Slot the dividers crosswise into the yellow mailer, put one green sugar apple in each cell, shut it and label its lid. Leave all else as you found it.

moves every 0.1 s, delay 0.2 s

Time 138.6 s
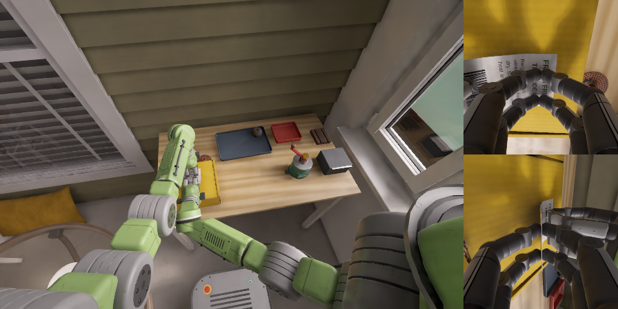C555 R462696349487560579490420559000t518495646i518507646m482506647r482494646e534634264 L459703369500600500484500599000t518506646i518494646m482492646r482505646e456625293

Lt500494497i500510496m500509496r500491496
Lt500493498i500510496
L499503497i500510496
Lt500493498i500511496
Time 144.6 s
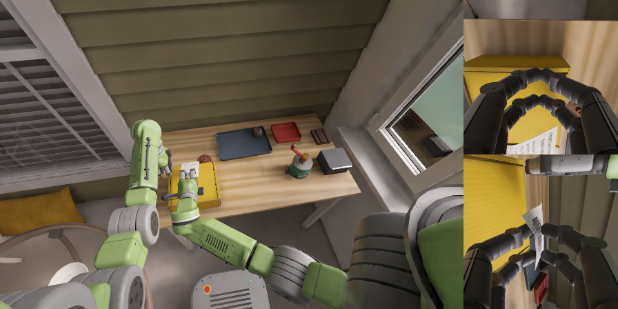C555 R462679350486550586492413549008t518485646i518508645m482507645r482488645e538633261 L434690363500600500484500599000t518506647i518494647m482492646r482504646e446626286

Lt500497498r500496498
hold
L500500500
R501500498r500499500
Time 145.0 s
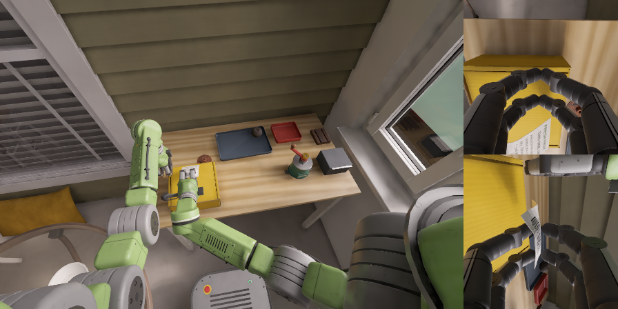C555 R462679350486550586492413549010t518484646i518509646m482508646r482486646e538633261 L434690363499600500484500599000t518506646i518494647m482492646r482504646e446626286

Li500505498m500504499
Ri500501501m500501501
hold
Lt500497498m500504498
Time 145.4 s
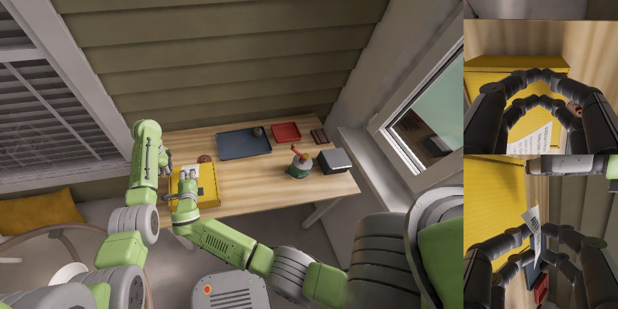C555 R462679350486550586492413549010t518484646i518510646m482508646r482486646e538633261 L434691363499600500484500599000t518506646i518494647m482492646r482504646e446626286

R501504499m500501500 Lr500496498
R500514499t500499500i500503500m500504500r500498501
R500521499499500500500i500506500m500508500r500497501 Li500504498
R500524499497500500500t500498500i500507500m500508500
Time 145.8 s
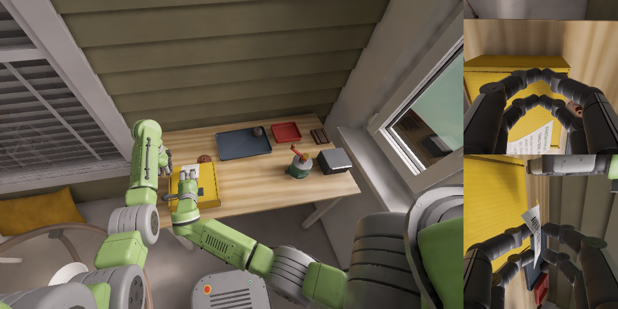C555 R462682350486550586492413549011t518484646i518511647m482510646r482485646e538634261 L434691363499600500484500599000t518506646i518494647m482492646r482504646e446626286

R501522498495500500500r500497500 L510501501499500500500t500497499r500497499
R501518496493500502500 L527503504498500499500
R502516496490500503500r500498500 L540505507498500499500
R503515497487499504500e500493504 L545506508497500500500e509497506
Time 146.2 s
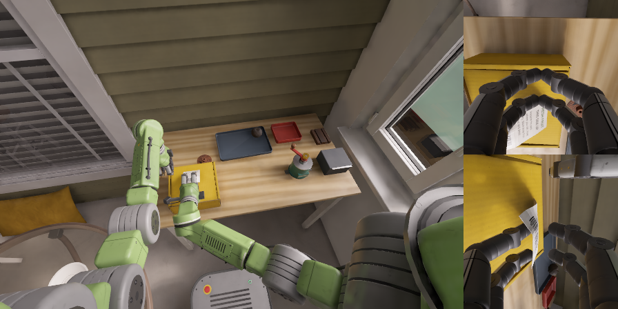C555 R462691349486555582493417555020t518482646i518518647m482518646r482482647e537635262 L438691364500600499484501599000t518507646i518494646m482492646r482505646e448625288

R503514497485499504500 L543509507497500500500e516496514
R503512498483498505500 L538514506e514495514
R501508499486499504500 L528519504499500499500
L517521501t500498498
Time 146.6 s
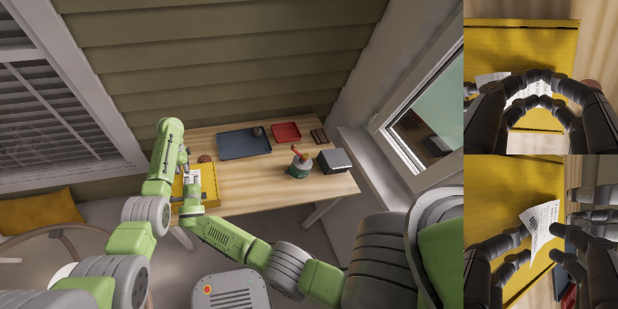C555 R463698348481569569497429570020t518482646i518518647m482518646r482481647e536632263 L455696367500600495484505599000t518507646i518494646m482492646r482505646e454624293

R500501499498500501500t500500501r500501500 L508519500
L502517499
L500512499t500498499
Rt500501499 Lt500489495i500517491m500516492r500484491
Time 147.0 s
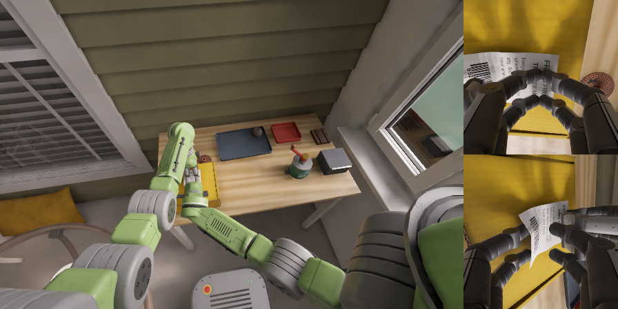C555 R463699348479573565498434575021t518481647i518518647m482518646r482482646e536631264 L460703368501600495485505599000t518506645i518494646m482492646r482504646e456623296

R501500500 Lt500479489i500530481m500529482r500472482
Lt500475485i500535475m500535476r500466476
Lt500502502i500500502m500501502r500502502
Rr500499500 Lt500502502
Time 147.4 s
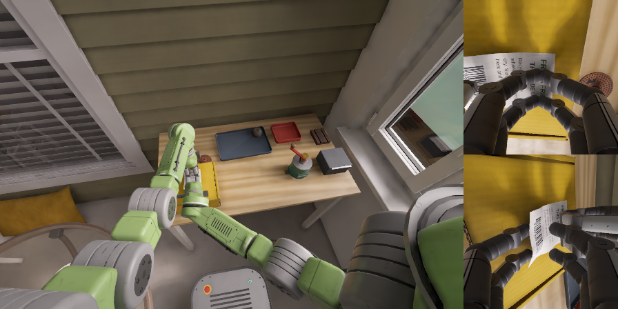C555 R463699348479573565498434575020t518482647i518518647m482518646r482482647e536631265 L459704369500600496484504599000t518504644i518494645m482493645r482502645e456623297

Lt500501502m500502501
Lt500498499i500506497m500506497r500494497
L500509495t500488493i500521488m500521488r500479488
Lt500479487i500533478m500533478r500468478
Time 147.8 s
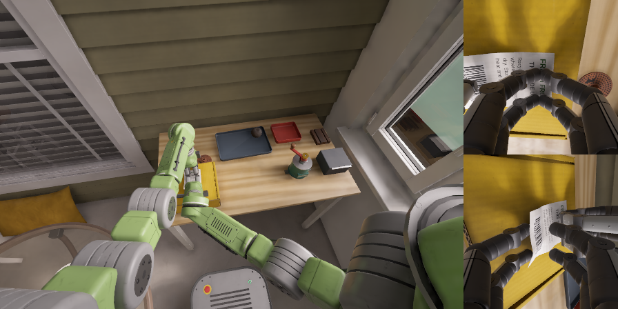C555 R463699348479573565498434575020t518482646i518518647m482518646r482482647e536631265 L459703369501600496485504599000t518505646i518494647m482492647r482504646e456623297

Lt500476486i500536476m500536476r500465476
Li500535476
R500500501
hold
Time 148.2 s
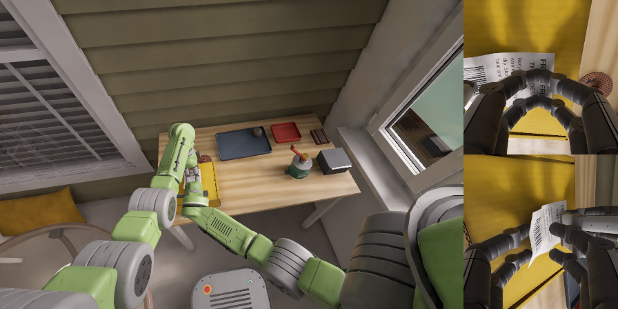C555 R463699348479573565498434575020t518482646i518518647m482518646r482482647e536631265 L459704369500600496485504599000t518504644i518495645m482493645r482503645e456623297

hold
hold
L500508495
L500510495
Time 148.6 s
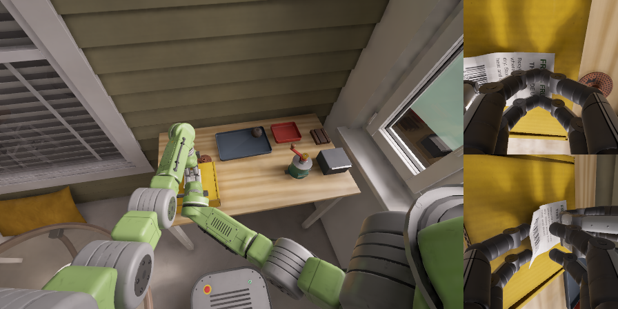C555 R463699349479573565498434575020t518482646i518518647m482518646r482482646e536631265 L459704369500600496485504599000t518504644i518495645m482493645r482503645e456623297

R500499500498499500500
R500499500494499501500 L500511495
R501500500491499502500
R501501500490498502500
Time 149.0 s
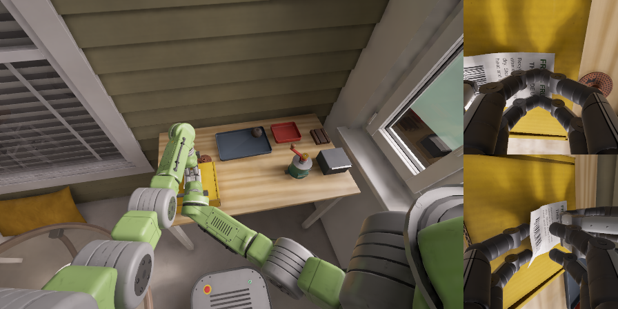C555 R463699349478575562498436577020t518482646i518518647m482518646r482482647e536631266 L459704369500600496485504599000t518504644i518495645m482493645r482503645e456623298

R501501499490498502500
R501500499491498502500
R502500498492499502500
R502500497492499502500
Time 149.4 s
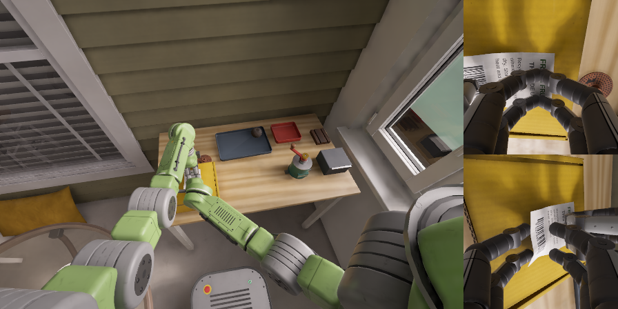C555 R463699348474582551498447585020t518482646i518518647m482518646r482483647e535629268 L459704369500600496485504599000t518504644i518494645m482493645r482503645e456623297

R501499497493499502500
R500499496495499502500
R501500495497499501500
R501499495498499500500
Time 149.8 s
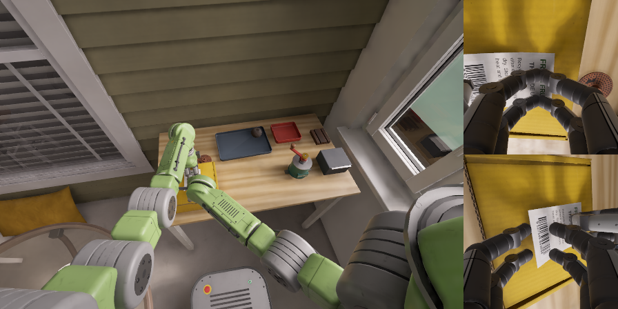C555 R463699346471586543498455589020t518482646i518518647m482518646r482482647e536628269 L459704369500600496485504599000t518504644i518494645m482493645r482503645e456623298

R501498495498499500500
R501499495498500500500
R501500495497500500500
R501500495
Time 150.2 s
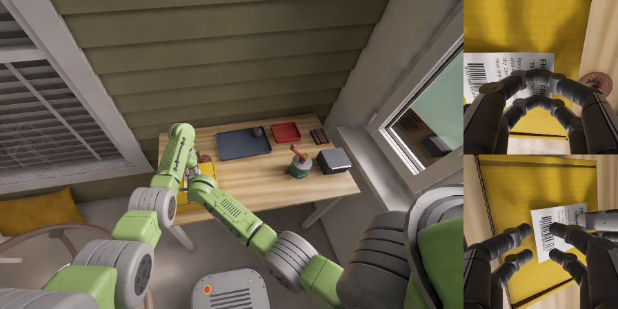C555 R464699344471587540497457590020t518482646i518518647m482518646r482482647e537628268 L459704369500600496485504599000t518504644i518494645m482493645r482503645e456623298

R501499495498499500500
R500499496498499500500
R500500498
hold
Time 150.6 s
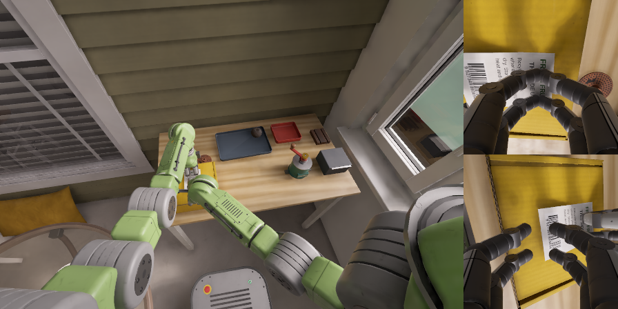C555 R464698342470588537496460592020t518482646i518518647m482518646r482482647e537627268 L459704369500600496485504599000t518504644i518495645m482493645r482503645e456623298

hold
hold
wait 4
R509499486503501497500t500495500i500505500m500505500r500496500 L500507495502500500500t500479487i500533478m500533478r500468478
R519498470506501494500t500494500i500507500m500507500r500494500 L500504495504500501500t500489493i500521488m500521488r500481488
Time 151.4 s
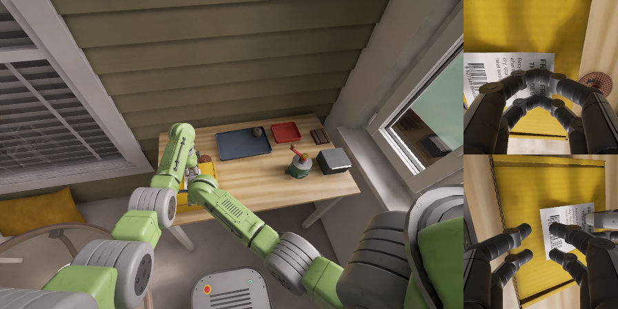C555 R464699342470588537496460592020t518482646i518518647m482518646r482482647e537627267 L459704369500600496485504599000t518504644i518494645m482493645r482503645e456623298

R525500462508501493500 Lt500503500i500502498m500503498r500501498
R526503465508501492500i500503500m500503500 L500504496501500500500t500509502i500492501m500493501r500511501
R525515475509501491500t500499500 Lt500508502i500491502r500510502
R521527488509501491500 Lt500508502i500493502
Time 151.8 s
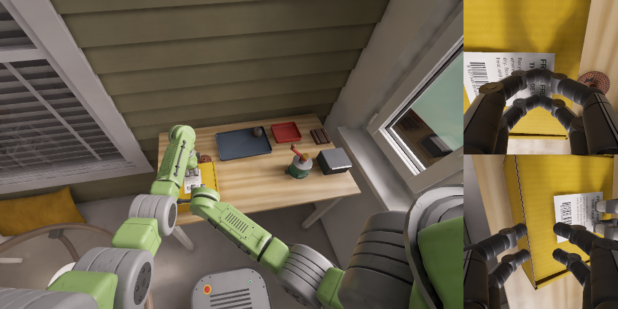C555 R472698330477587544494453588032t518476646i518524647m482524647r482476647e547627257 L459704368500600500485500599000t518506644i518494645m482493645r482505645e456626293

R518535498508501492500 L499503498500500500500t500507503i500494502m500495502r500506503
R515534503507500493500 L499504497t500507503m500495502r500506503
R509522502505500495500 L500504489t500507502i500495501r500507502
R504509500502500498500 L502505479t500507502i500495501m500496501r500507502
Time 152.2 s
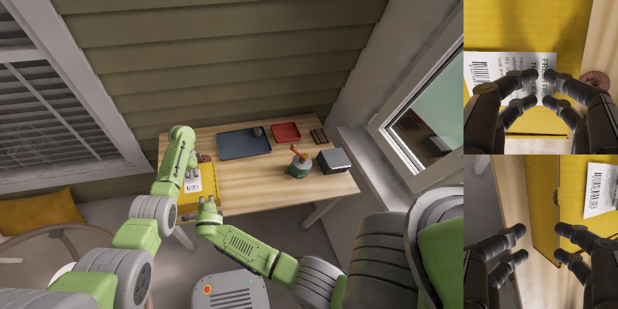C555 R480709327488583554489444582033t518476646i518525647m482525647r482476647e549631255 L459703368500600500485499599007t518511645i518488646m482488646r482510645e456626293

L503505473i500498501
L504506471i500502499m500502499r500501500
L504506471t500494498i500506498m500507498r500492497
Ri500502500m500502501 L504506472t500489496i500510496m500511496r500486495
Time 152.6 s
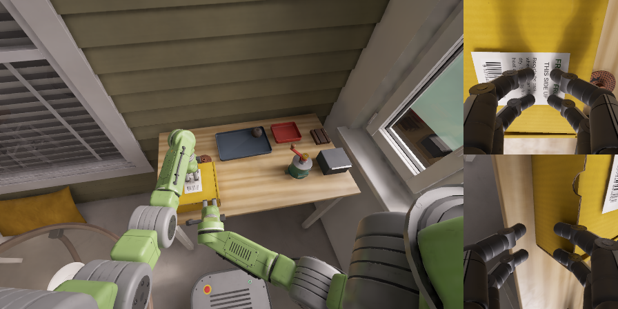C555 R482713327491581557487442580032t518476646i518523646m482524646r482476647e549632255 L460703362500600502484498599016t518518647i518486646m482486646r482517647e456631283

L503506473t500488495i500512495m500512495r500484494
L503505473t500492497i500508497m500508497r500490496
Ri500502501 L503502474t500506503i500491504m500491503r500507503
R500498499 L504500475t500506503i500490504
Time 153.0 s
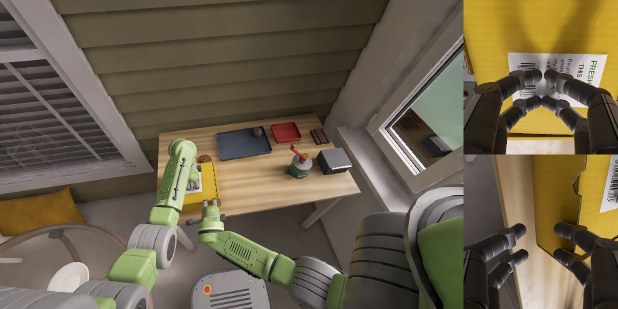C555 R482713327491582557487442581032t518476646i518524646m482524647r482476647e549632255 L462705352499600501485499599000t518509643i518496642m482495643r482507644e456635273

R501490494i500503501 L503492483
R502481487m500502500 L500484491t500505501i500493501m500494501r500506501
R503476481i500500499m500500499 L494475499t500509501i500490501m500491501r500510501
R503475479i500499500 L487475499t500508500i500491500m500491500r500509500
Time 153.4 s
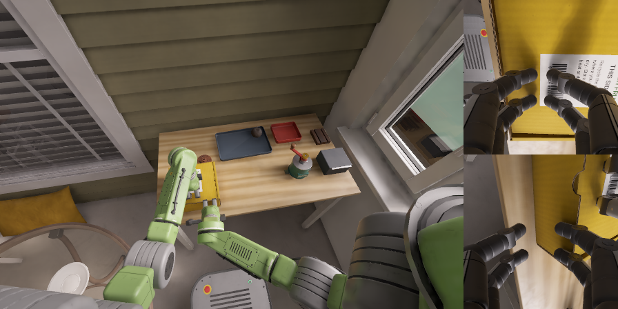C555 R483710325491582557487442581034t518476646i518526647m482525647r482476647e552630254 L463703344499600501485499599012t518514646i518487646m482486646r482514646e456636267

R503475477m500499500 L476476500m500494500
R503478478i500499500 L465480499
R502486486 L460481501
L459482501
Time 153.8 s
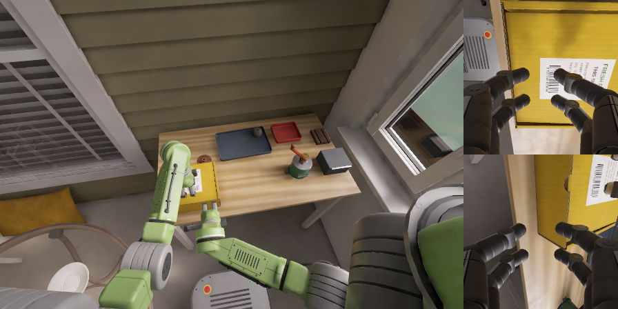C555 R484700316490582557487442581034t518476646i518525647m482525646r482476647e558627251 L456693344500600500485500599029t518523647i518478646m482478646r482523647e453634267

L459482501
L462483501
L476488500
L491495499
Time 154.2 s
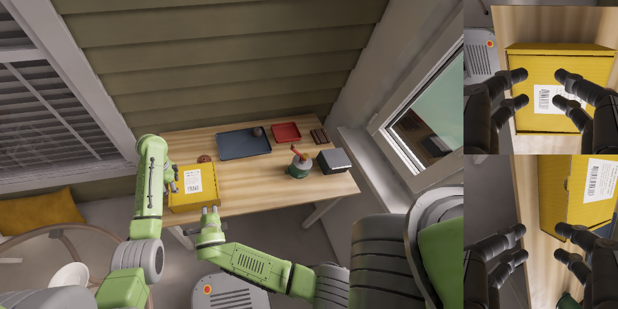C555 R484698314491582557487442581033t518476646i518525647m482525647r482476647e559626251 L439686345500600500484500599030t518523646i518477646m482477646r482523647e449632269

hold
hold
hold
hold
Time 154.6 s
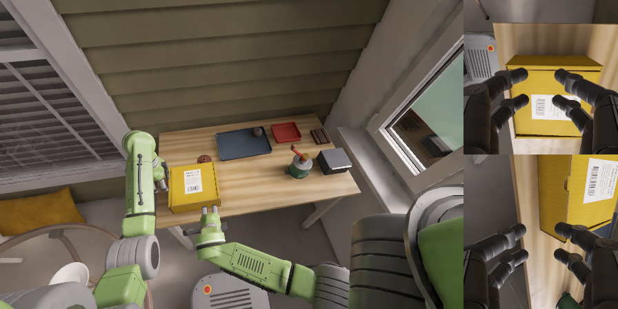C555 R484698314491582557487442581033t518476646i518525647m482525647r482476647e559626251 L435684345500600500485500599030t518523646i518477646m482477646r482523647e448632269

R500499498
hold
hold
hold
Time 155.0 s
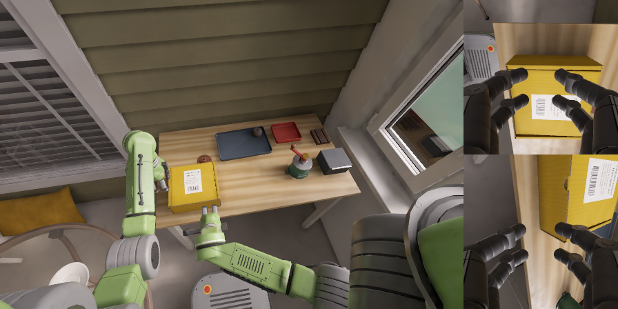C555 R484698314491582557487442581033t518476646i518525647m482525647r482476647e559626251 L435684345500600500485500599030t518523646i518477646m482477646r482523647e448632269

hold
hold
hold
hold
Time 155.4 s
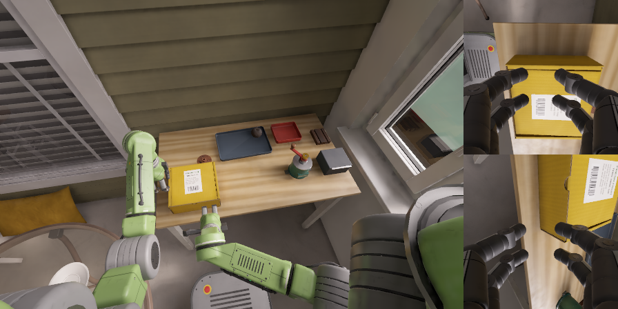C555 R484698314491582557487442581033t518476646i518525647m482525647r482476647e559626251 L435684345500600500485500599030t518523646i518477646m482477646r482523647e448632269

hold
hold
hold
hold
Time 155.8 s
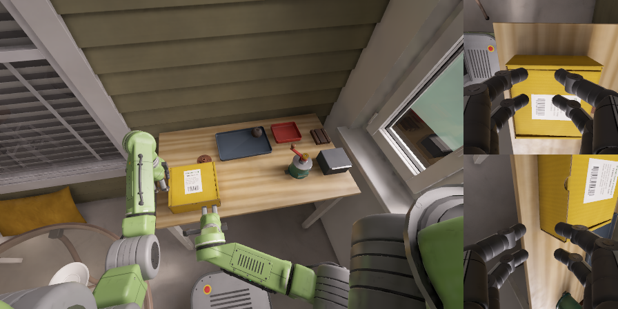C555 R484698314491582557487442581033t518476646i518525647m482525647r482476647e559626251 L435684345500600500485500599030t518523646i518477646m482477646r482523647e448632269

done
